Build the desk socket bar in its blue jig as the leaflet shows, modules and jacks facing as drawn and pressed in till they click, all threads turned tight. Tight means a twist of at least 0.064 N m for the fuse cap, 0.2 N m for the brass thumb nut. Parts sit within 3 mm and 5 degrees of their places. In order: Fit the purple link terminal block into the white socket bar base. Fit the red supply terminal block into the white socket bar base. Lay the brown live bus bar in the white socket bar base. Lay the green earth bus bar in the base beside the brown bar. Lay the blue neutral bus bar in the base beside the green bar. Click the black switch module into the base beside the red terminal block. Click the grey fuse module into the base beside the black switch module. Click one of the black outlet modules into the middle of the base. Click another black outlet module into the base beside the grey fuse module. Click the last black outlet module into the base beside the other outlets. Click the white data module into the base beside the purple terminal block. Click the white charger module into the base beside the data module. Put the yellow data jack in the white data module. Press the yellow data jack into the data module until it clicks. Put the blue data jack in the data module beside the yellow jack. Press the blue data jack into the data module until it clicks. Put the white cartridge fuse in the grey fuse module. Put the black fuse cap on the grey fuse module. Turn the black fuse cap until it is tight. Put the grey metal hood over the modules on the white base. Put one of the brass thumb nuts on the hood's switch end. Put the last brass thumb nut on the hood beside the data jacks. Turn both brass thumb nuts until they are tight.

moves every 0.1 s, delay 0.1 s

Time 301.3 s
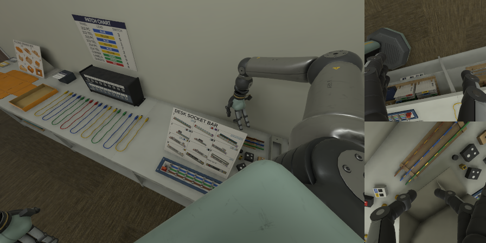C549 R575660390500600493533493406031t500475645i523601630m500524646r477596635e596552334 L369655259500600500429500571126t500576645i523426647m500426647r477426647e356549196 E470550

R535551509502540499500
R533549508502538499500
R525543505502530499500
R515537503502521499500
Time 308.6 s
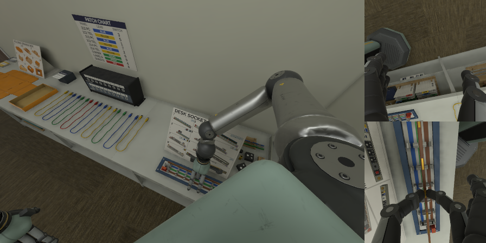C549 R518689312497599490458490410000t500491644i523578645m500508646r477587641e576569343 L370655260500600500429500571126t500576645i523426647m500426647r477426647e356548196 E470550

R498524488e496523495
R500516495e503517494
R502507499
hold
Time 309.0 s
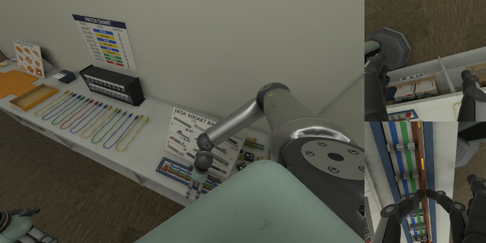C549 R517695310496599490458490410000t500491644i523578645m500508646r477587641e574577341 L369655260500600500429500571126t500576645i523426647m500426647r477426647e356548196 E470550

hold
hold
hold
hold
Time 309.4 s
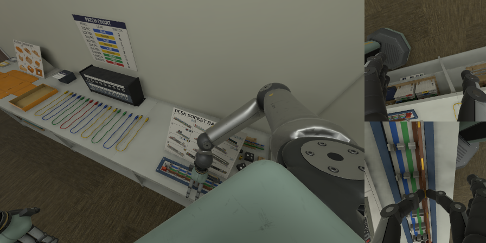C549 R518695310496599490458490410000t500491644i523578645m500508646r477587641e575576341 L369655260500600500429500571126t500576645i523426647m500426647r477426647e356548196 E470550

hold
R502500500
hold
hold
hold
